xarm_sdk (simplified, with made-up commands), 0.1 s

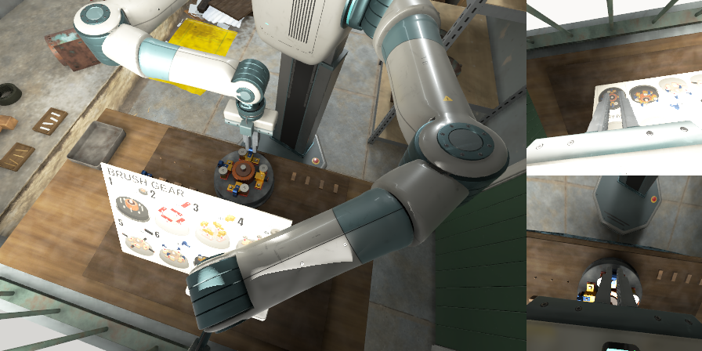R 411 86 106, -1 0 -100, -32 95 0, 11. L 751 300 165, 0 0 -100, 32 -95 0, 20. Base. Camera 729 333 746, -37 -23 -90, -58 81 3
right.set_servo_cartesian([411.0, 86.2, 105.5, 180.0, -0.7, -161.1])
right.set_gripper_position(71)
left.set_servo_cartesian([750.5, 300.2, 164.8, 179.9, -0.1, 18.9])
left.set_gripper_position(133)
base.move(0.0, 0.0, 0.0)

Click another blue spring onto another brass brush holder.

right.set_servo_cartesian([411.6, 86.4, 108.3, 180.0, -0.1, -161.0])
right.set_gripper_position(0)
left.set_servo_cartesian([750.3, 300.1, 164.5, 179.9, -0.1, 18.8])
base.move(-0.1, -0.2, 0.0)
